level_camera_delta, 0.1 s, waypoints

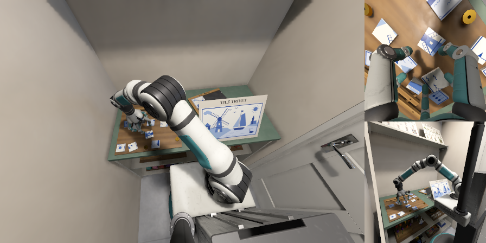R -272 707 445, 20 98 -1, -98 20 3, 96, tips 0 -55 147, 53 -17 147, 33 45 146, -33 46 146, -53 -17 147. Base. Head -8 56. Camera 777, 0 83 56, 100 0 0

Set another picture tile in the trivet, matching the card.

R577499547500493500484t500500500i500500500m493499499r507499500l500500500 B500500500 E495500
